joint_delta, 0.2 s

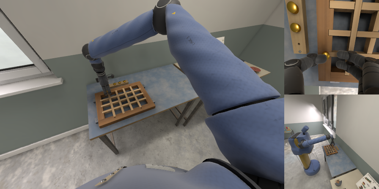R joints 106 -5 -116 85 -64 18 -17, 733 239 55, 1 1 -100, -95 -30 -1, 24, tips 0 -24 159, 15 22 160, -15 23 160. Torso joints 629. Base. Head -5 47. Camera 136 -8 644, 67 -6 -74, -8 -100 0

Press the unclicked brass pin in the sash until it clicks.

R494498497496502498498499t500501499i500500500m500500500 B500500500
